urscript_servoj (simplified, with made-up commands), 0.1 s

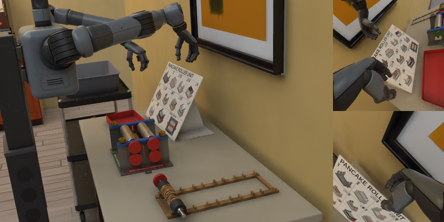R joints 99 17 -80 60 84 -76 60, 659 114 307, -28 0 -96, 96 9 -28, 34, tips 16 22 124, 26 72 124, 6 72 125, -15 73 121. L joints 52 108 -60 120 120 -40 -29, 504 344 246, 0 -1 -100, -70 71 0, 34, tips 17 -22 123, 26 -72 125, 6 -73 124, -13 -40 66. Torso joints 765. Base. Camera -101 -1621 666, 34 89 -31, 92 -37 -8
right: servoj([1.7219, 0.2967, -1.3956, 1.0444, 1.4591, -1.3178, 1.0407])
right: rq_move(166)
right: set_thumb([0.016, 0.022, 0.124])
right: set_index([0.026, 0.072, 0.124])
right: set_middle([0.006, 0.072, 0.125])
right: set_ring([-0.015, 0.073, 0.121])
left: servoj([0.9021, 1.8865, -1.0444, 2.0979, 2.0871, -0.7035, -0.5001])
left: rq_move(164)
left: set_thumb([0.017, -0.022, 0.123])
left: set_index([0.026, -0.072, 0.125])
left: set_middle([0.006, -0.073, 0.124])
left: set_ring([-0.013, -0.040, 0.066])
set_torso([0.765])
set_base([0.000, 0.000, 0.0000])

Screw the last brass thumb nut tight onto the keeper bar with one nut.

right: servoj([1.7045, 0.2973, -1.4041, 1.0563, 1.4424, -1.3019, 1.0542])
right: set_thumb([0.017, 0.022, 0.124])
right: set_index([0.026, 0.072, 0.125])
right: set_middle([0.006, 0.072, 0.124])
left: servoj([0.9024, 1.8903, -1.0439, 2.1012, 2.0900, -0.7030, -0.5009])
left: set_index([0.025, -0.073, 0.125])
set_base([0.000, 0.000, -0.0003])
